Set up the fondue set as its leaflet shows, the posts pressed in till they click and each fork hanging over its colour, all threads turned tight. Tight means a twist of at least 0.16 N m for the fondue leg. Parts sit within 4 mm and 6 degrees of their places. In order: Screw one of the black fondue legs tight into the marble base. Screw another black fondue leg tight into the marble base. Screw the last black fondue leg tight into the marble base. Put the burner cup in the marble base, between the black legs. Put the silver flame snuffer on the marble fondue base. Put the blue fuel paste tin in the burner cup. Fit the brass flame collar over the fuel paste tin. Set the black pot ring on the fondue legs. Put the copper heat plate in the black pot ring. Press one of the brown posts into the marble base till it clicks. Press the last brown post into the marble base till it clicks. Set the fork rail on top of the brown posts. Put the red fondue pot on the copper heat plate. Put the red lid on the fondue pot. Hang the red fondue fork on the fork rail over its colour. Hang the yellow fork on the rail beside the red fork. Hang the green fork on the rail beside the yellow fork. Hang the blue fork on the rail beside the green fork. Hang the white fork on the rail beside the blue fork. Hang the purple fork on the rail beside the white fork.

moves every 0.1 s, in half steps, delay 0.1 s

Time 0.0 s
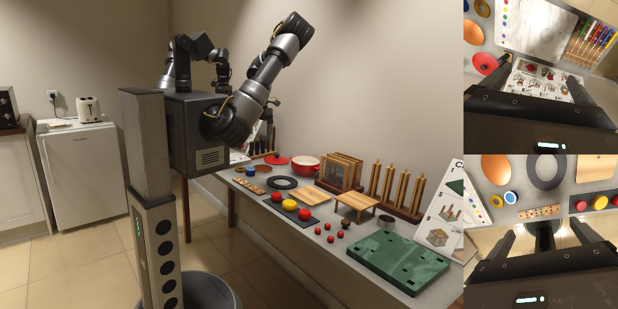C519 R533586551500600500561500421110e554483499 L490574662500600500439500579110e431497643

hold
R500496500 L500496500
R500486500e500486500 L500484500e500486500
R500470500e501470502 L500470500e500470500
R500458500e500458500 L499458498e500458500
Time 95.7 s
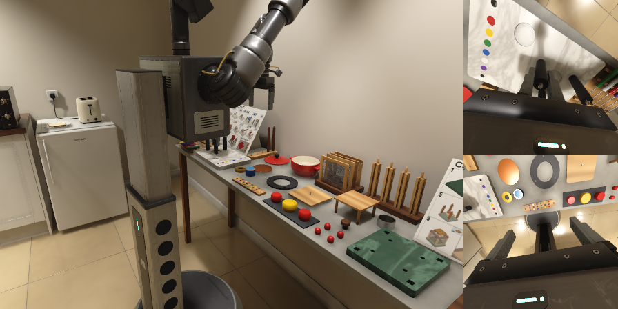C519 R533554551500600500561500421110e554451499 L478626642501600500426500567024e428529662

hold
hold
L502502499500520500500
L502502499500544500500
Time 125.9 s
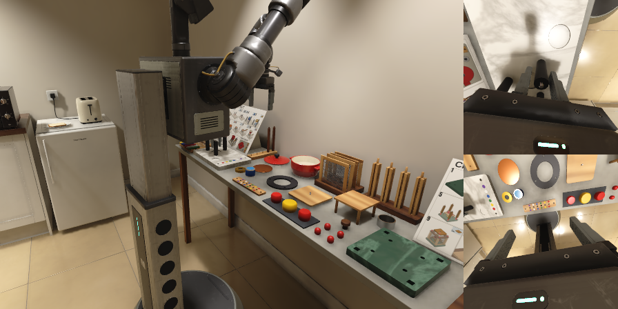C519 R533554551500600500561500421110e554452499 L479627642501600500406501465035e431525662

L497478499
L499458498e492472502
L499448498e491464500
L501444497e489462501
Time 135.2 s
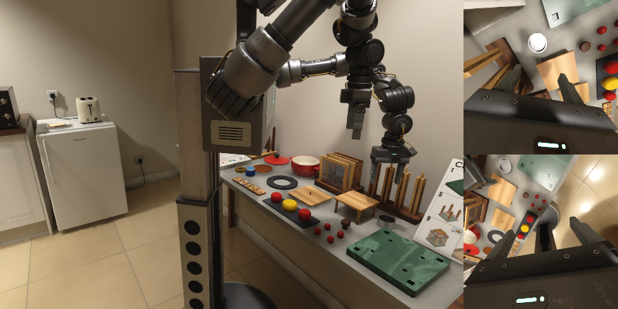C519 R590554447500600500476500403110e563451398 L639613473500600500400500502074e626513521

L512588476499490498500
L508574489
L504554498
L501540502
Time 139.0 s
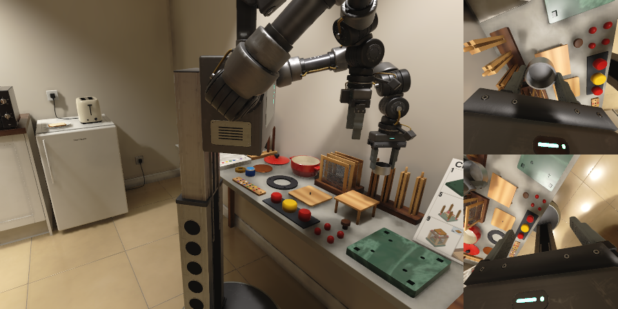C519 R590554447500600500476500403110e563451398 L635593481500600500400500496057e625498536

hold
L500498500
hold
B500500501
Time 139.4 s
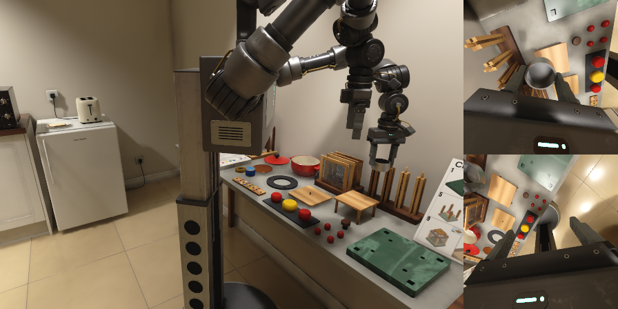C519 R590554447500600500476500403110e563451398 L635592481500600500400500496057e625497536

L500500500 B500500507
B500500520
L501500502 B500500535
L501500506 B500500549
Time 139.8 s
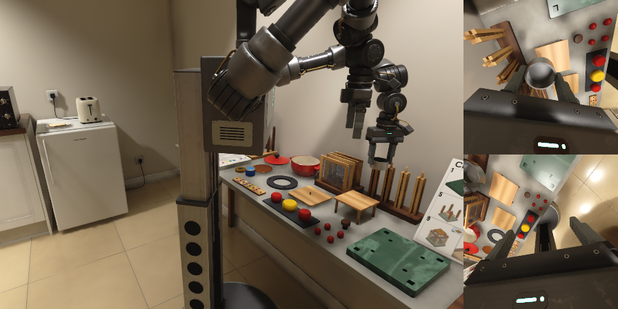C519 R592554451500600500481500402110e568451401 L635592488500600500400500491057e622497543

R501500506 B500500558
B500500566
R499498503 B500500572
R498498501 L497498499 B500500576
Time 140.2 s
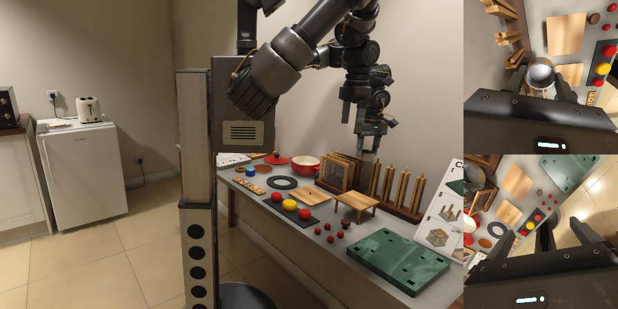C519 R597554470500600500500500400110e583451416 L632592514500600500404500472057e609497565

B500500576
B500500571
B500500565
R499500498 B500500556
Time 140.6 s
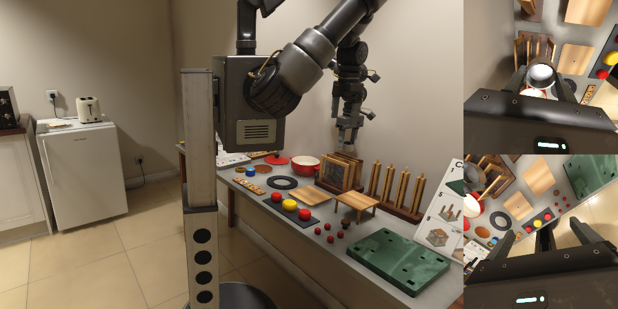C519 R597554491500600500522500402110e595451435 L622592541500600500412500452057e589497586

B500500545
R500500496 B500500531
L502498495 B500500517
R502500495
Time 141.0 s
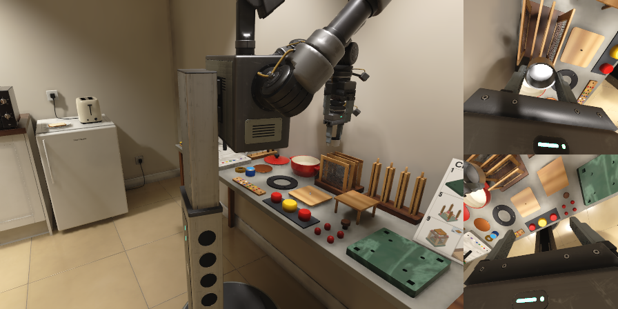C519 R596554501500600500531500405110e600451445 L616592553500600500417500444057e579497595

hold
hold
hold
hold
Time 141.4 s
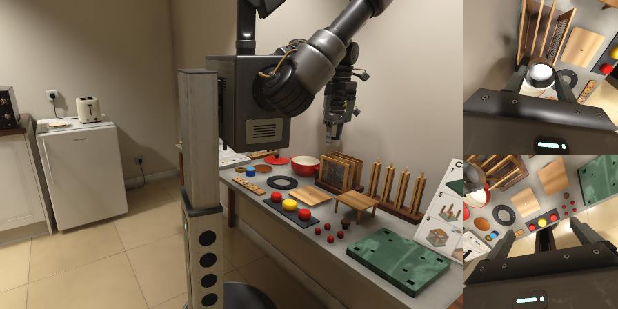C519 R597554500500600500531500405110e600451444 L616592552500600500417500444057e579497594

hold
hold
hold
L482504521500496500500
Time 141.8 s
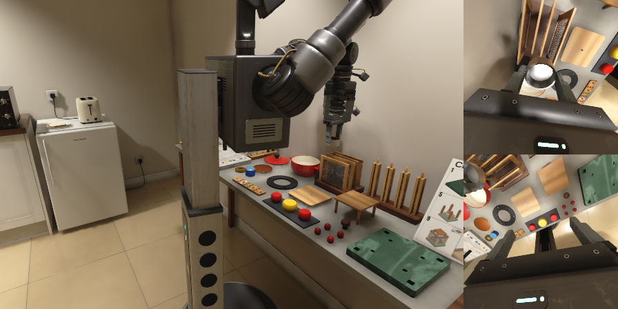C519 R597554500500600500531500405110e600451444 L616592553500600500417500444057e579497594

L460512545500492500500
L439520570500482500500
L425524586500470500500
L419524592500456500500
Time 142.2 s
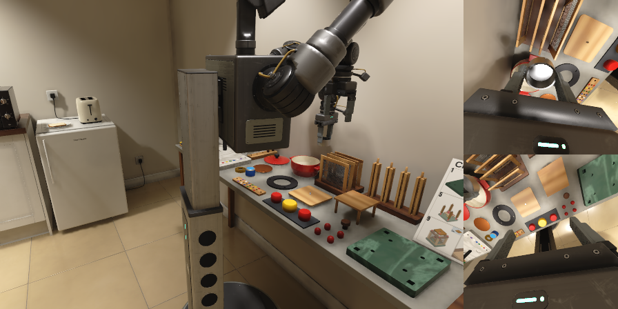C519 R597554500500600500531500405110e600451444 L605596566500600500425500433057e570500609

L417524593500446500500
L420524589500444500500e417518584
L419526592501442502500e412516577
L419524592501442502500e404520575
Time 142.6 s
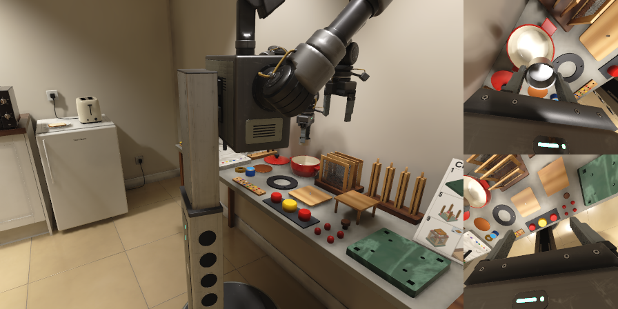C519 R597554500500600500531500405110e600451444 L587601585500600500458500409057e553505627

L416524591500442500500e397524567
L415526587500444500500
L412526586500442500500
L411524580501442502500
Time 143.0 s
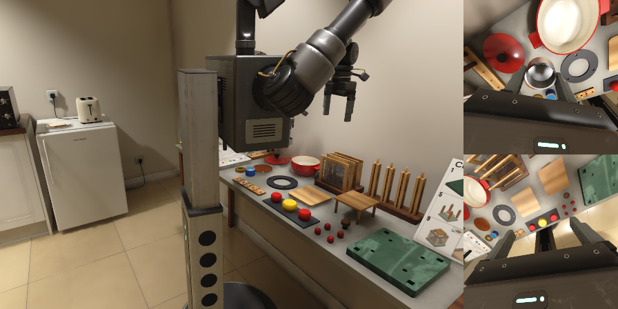C519 R597554500500600500531500405110e600451444 L569607605500600499500499400057e529510641

L409524577501444502500
L404526575500444500500
L400526572500442500500
L397526567500442500500
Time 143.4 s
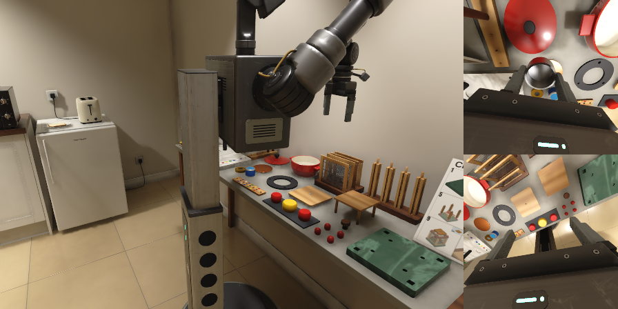C519 R597554500500600500531500405110e600451444 L549613621500600499542499409057e500518647

L398524564501442502500
L394524560501442502500
L393524558502442499500
L392524556502442499500
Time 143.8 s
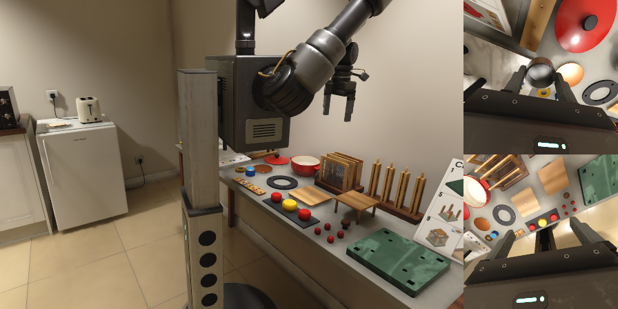C519 R597554500500600500531500405110e600451444 L527618634500600499576499435057e472525643

L391524555501442502500e392510461
L392524552501444502500e407496460
L393526554501444502500e414500457
L393526554500446500500e426504457
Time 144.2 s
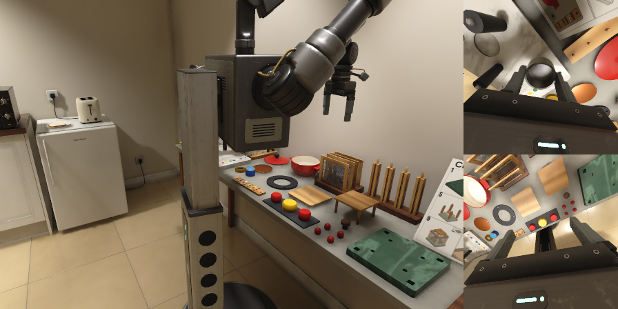C519 R596554500500600500531500405110e600451444 L503624646500600500596500472056e450527634

L396528552502450499500e436502459
L402530546503464501500e451502467
L419530540500478500500e470506477
L442530528500486500500
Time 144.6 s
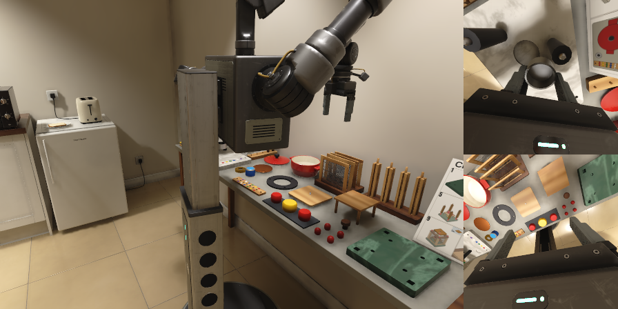C519 R596554500500600500531500405110e600451444 L482630655500600500600500500056e440528627

L468524517
L486516507501498502500
L496504502
hold
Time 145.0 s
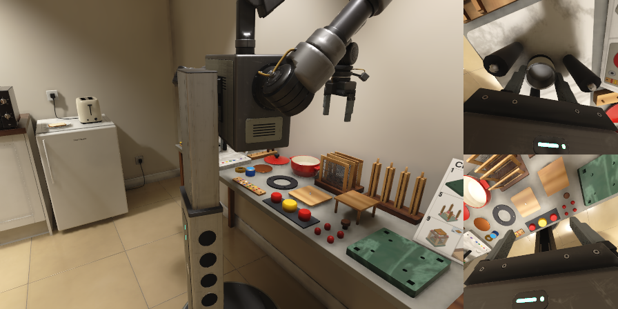C519 R597554500500600500531500405110e600451444 L478634658500600500600500504056e440528627

hold
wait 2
L502498499
hold
L501498497
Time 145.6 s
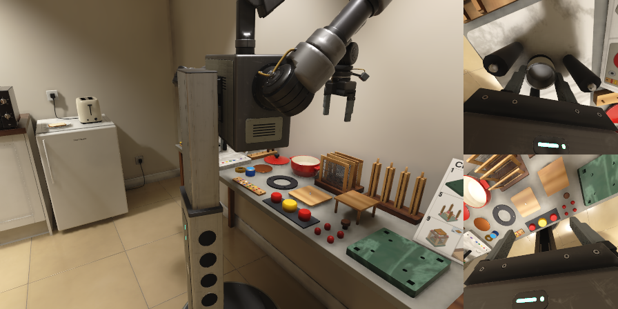C519 R596554500500600500531500405110e600451444 L478634658500600500600500503056e440528627

L501498497
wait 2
L500500500
L500502500
L500508500
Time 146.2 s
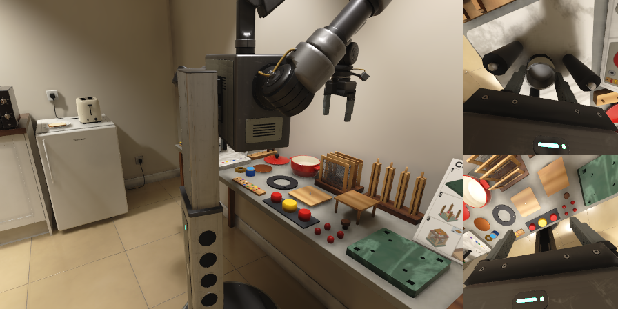C519 R596554500500600500531500405110e600451444 L478634658500600500600500503056e440528627

L500512500
L500514500
L499514498
hold
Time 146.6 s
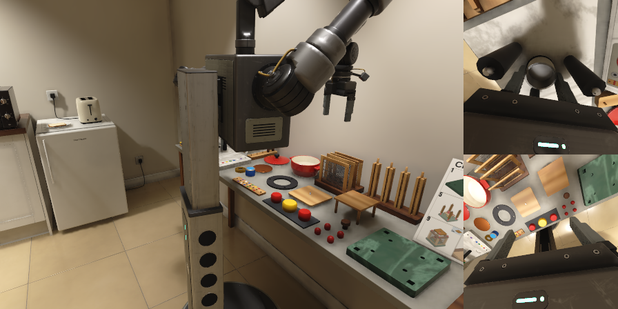C519 R596554500500600500531500405110e600451444 L478637658500600500600500503056e441529628

hold
hold
hold
R512514476500502500460 L500500500500500500512
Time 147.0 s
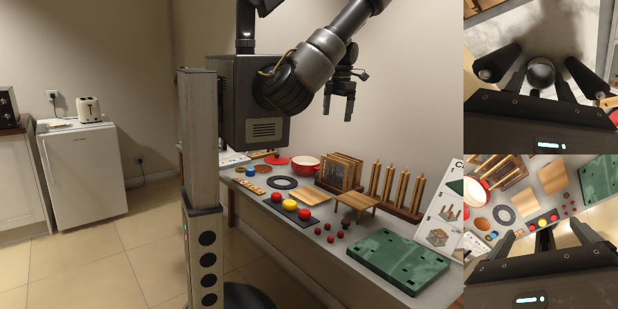C519 R596554500500600500531500405110e600451444 L478638658500600500600500504056e441529628

R525528449500506500460
R538542422500516500460
R546552406500526500460e536532427 L504494498
R548556398500536500460e542546415 L501476497
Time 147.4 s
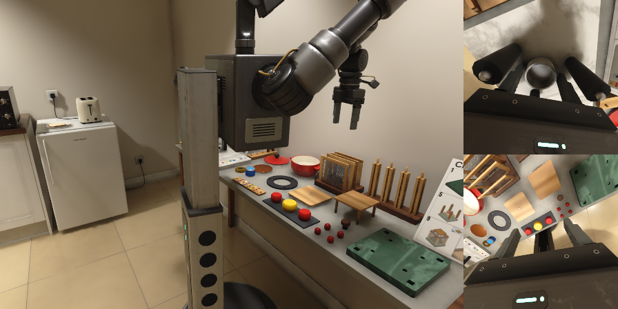C519 R604562486500600500521500402073e607456433 L478637658500600500600500504068e441529627

R548558398500542500463e553566403 L503456496
R548556398500544500500e553580394 L521446493
R550558397500544500500e544588389 L550446488
R552558396499544498500e531594387 L586454483
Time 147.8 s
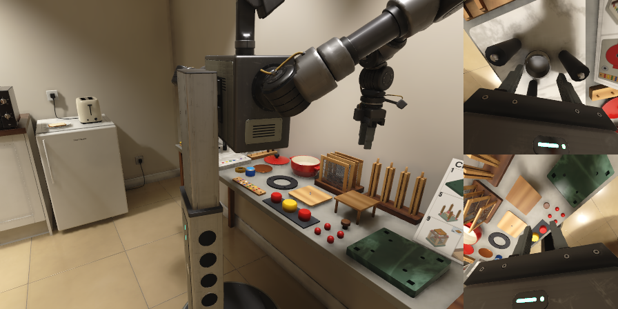C519 R614574464499600501489501401036e617472410 L483627656500600500600500504068e439527627

R551558399499544498500e516594388 L611464476
R551558399499546498500 L624474474
R551558399497546499500e489576400 L626480473
R549556400498544501500e481576406 L623484472
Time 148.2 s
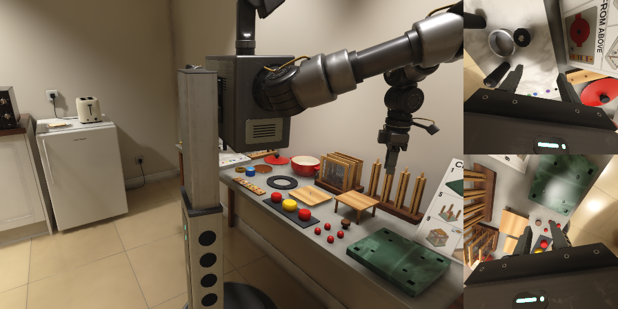C519 R625587442500600500457500410036e618491387 L508621651500600500600500504068e455526637

R549556400500544500500e473564417 L621484473
R550556397499546498500 L612484473
R551556399499544498500 L596486477
R551556399499544498500e468554442 L573490485
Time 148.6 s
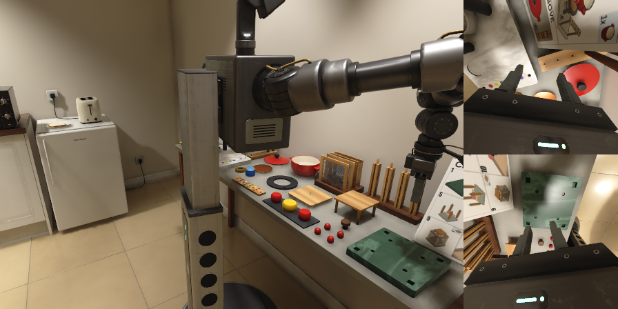C519 R635599420499600500430500429036e612503371 L531618646500600500600500504068e476524644

R549556400499544498500e470556450 L551494489
R549556400499544498500e476546463 L524496494
R552554401499544498500e482544473
R552556401499546498500e484544479 L500500500
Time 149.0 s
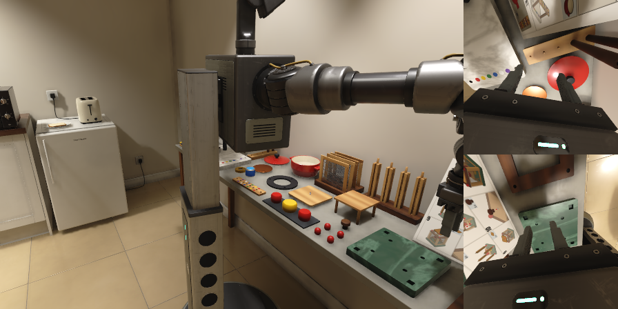C519 R646612399499600500411499455036e606514363 L538616644500600500600500504068e483523646

R550558402499546498500e493540490 L498502501e500502500
R551558403499542498500e504534503 Le503496501
R552560405501538497500e513532511
R548560414501530497500
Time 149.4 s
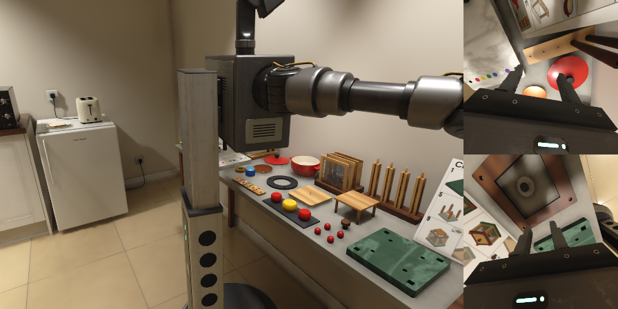C519 R656625377499600500401499485036e607522363 L538617644500600500600500504068e483523646

R542552429499520498500
R530542453499512498500
R521534476
R511518492
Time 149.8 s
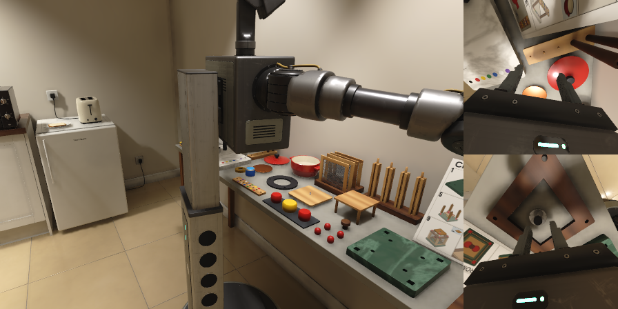C519 R662634365499600500400499496036e611529368 L538617644500600500600500504068e483524646

hold
hold
hold
hold
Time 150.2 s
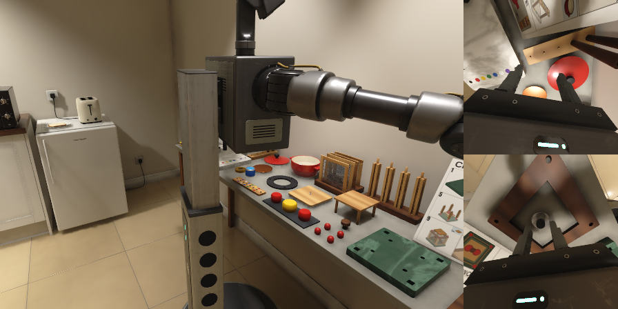C519 R662635365500600500400500496036e611530368 L538617644500600500600500504068e483524646

hold
R501500502
R501500502
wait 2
R501518502500502500500
R501536502
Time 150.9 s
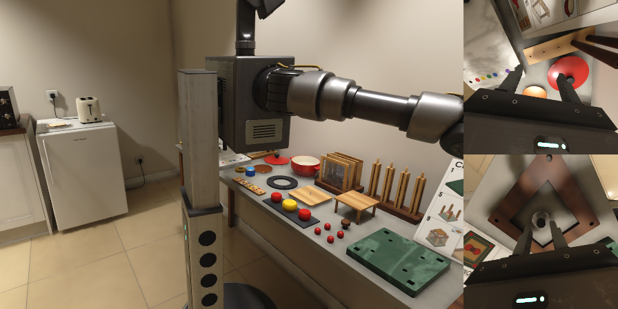C519 R663635366500600500400500496036e612531369 L538617644500600500600500504068e483524646

R501540502
R500530500
R498516501
hold
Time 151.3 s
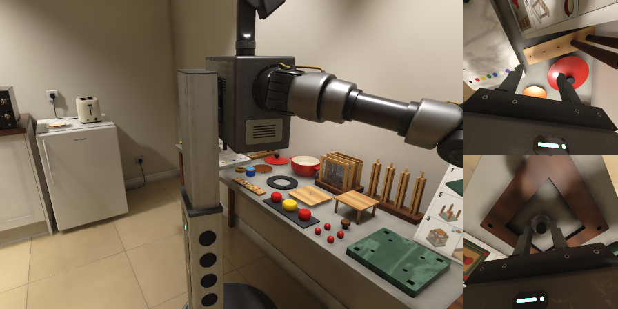C519 R663643366500600500400500497036e613535371 L538617644500600500600500504068e483524646

hold
R500500500
R500500500500500500464
hold
hold
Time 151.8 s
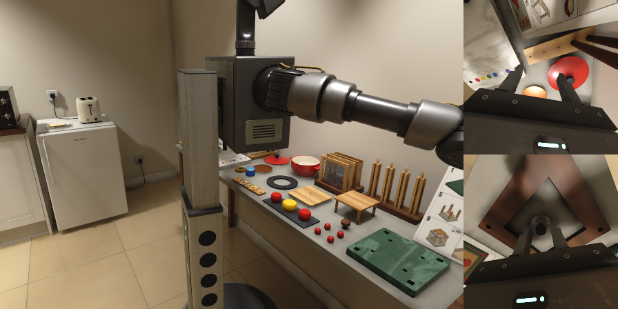C519 R663643366500600500400500497036e613535371 L538617644500600500600500504068e483524646

R500500500
hold
hold
R500498500
R499482503
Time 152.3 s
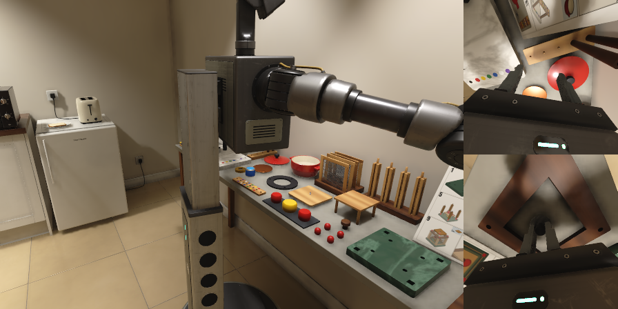C519 R663643366500600500400500497018e613535371 L538617644500600500600500504068e483524646

R493466508
R478458523
R467458537
R463462542
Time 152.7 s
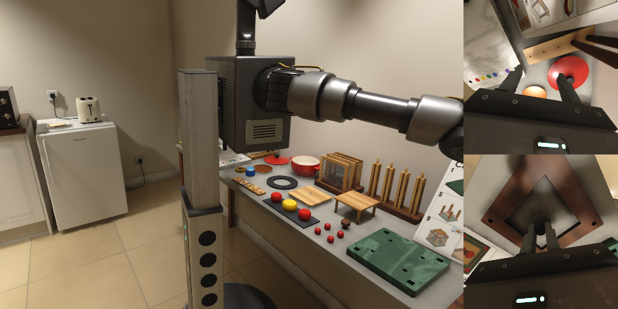C519 R660636369500600500400500497018e609529365 L538617644500600500600500504068e483524646

R466470538
R476480528
R483486520
hold
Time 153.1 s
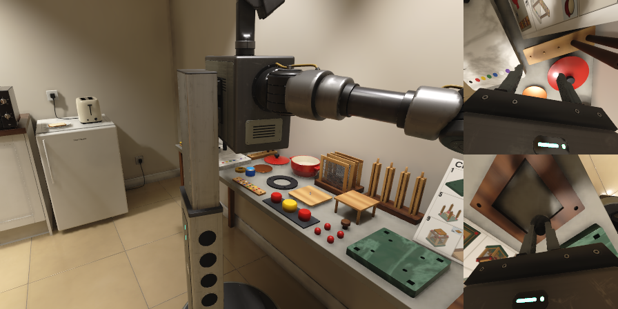C519 R654630376500600500400500497018e605525361 L538617644500600500600500504068e483524646

hold
R500498500
hold
L500498500
R500490500e500486500 L500490500e503486501
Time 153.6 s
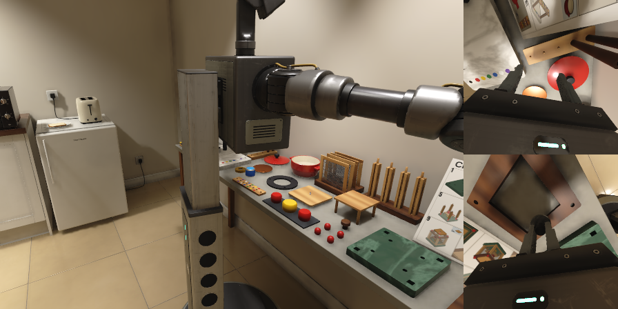C519 R653630377500600500400500497018e605525361 L538617644500600500600500504068e483524646

R500474500e500470500 L500474500e504470500
R500458500e499460498 L500458500e502462499
R498454501e496460497 L499454498e498464501
R498460501e496466497 L499462498e500468500
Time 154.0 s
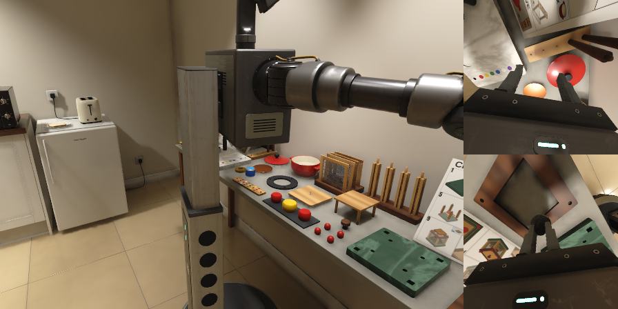C519 R653622377500600500400500497018e605518361 L538609644500600500600500504068e483517646

R500468500e498470501 L500468500e503470501
R499470498e500468500 L500470500e502470499
R500470500e500466500 L500470500e503468501
R500482500e503474505 L498482501e504470500
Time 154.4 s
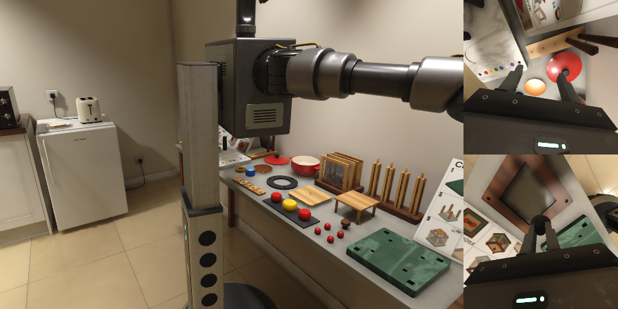C519 R653615377500600500400500497018e605511361 L538602644500600500600500504068e483510646

Le504482500
R500500500
hold
hold
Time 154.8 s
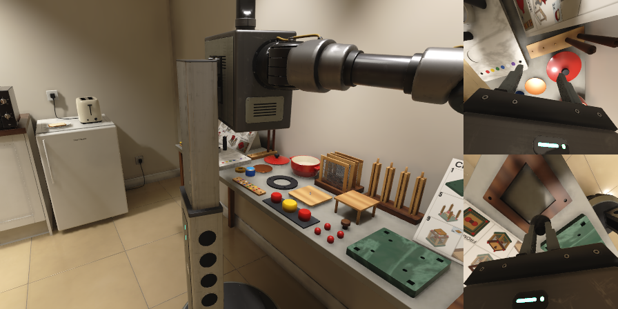C519 R653615377500600500400500497018e605510361 L538602644500600500600500504068e483508646

hold
B499500498
B496500492
B491500485
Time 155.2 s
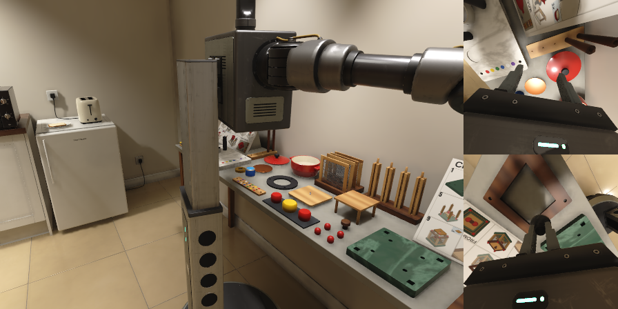C519 R652615376500600500400500497018e604510360 L539602644500600500600500503068e484508646

B487500477
R495498496 L498496496 B483500470
B479501463
B475501457
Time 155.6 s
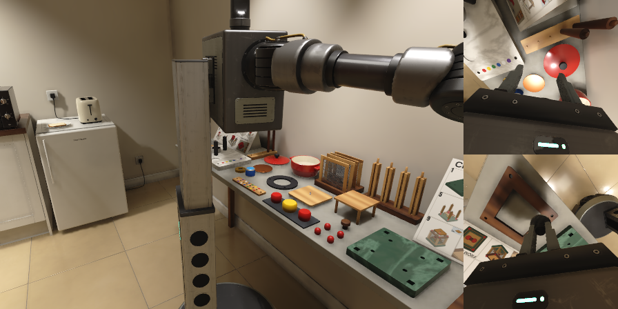C519 R635615361500600500400500506018e586509350 L546601638500600500600500494068e491508645

L500500500 B472501452
R497498499 B469501447
B466502440
L500500500 B462502433
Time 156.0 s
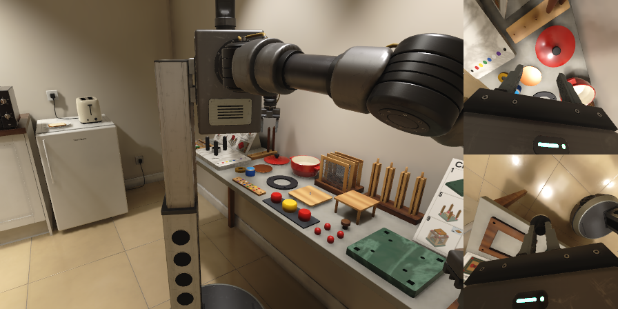C519 R602615339500600500402500521018e551509335 L557602626500600500598500479068e504508641

L499498498 B460503430
R496498500 B458503428
L500500500 B455503423
R498498501 B454503422
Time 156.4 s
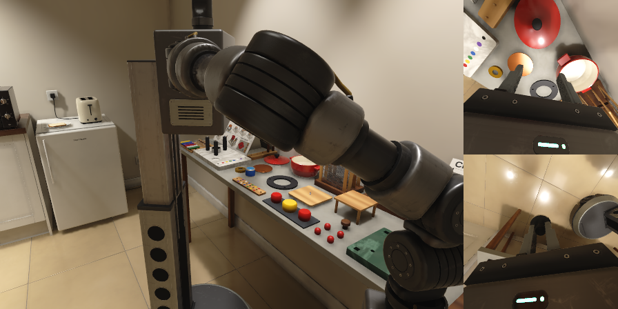C519 R549615316500600500409500542018e499509324 L569601606500600500591500458068e520508633

B453504419
B451504415
B451504415
R498498501 B451504417
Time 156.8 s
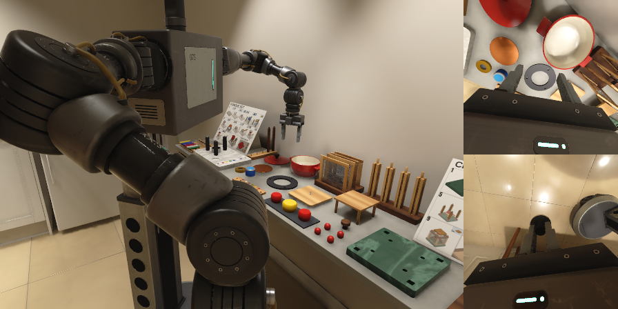C519 R486615305500600500423500563018e439510325 L577601581500600500577500437068e536508619

B451504416
B450504415
B452504417
B453504420
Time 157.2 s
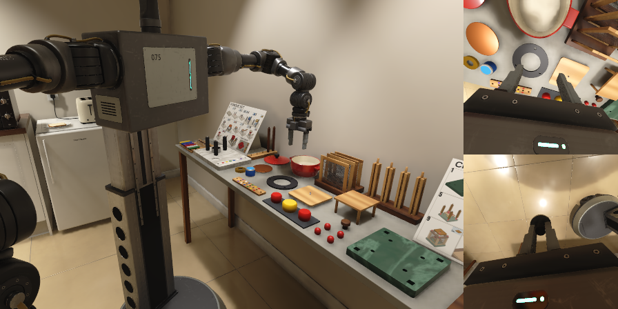C519 R420615311500600500441500581018e381510342 L578601555500600500559500419068e549508602

B454504422
B456504425
B459504430
R503498501 B460503433
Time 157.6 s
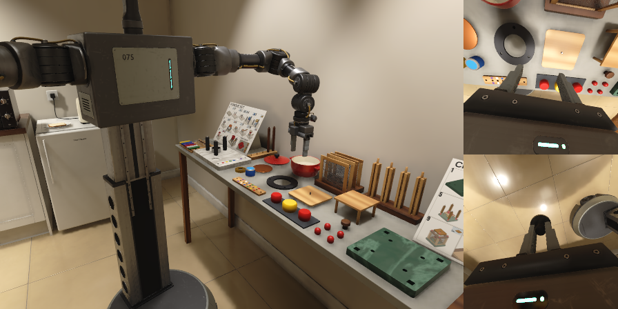C519 R364615331500600500461500592018e332510370 L573601532500600500539500408068e556508584

R503498501 B463503439
B467503444
L503502501 B470502448
R504500498 B473502455
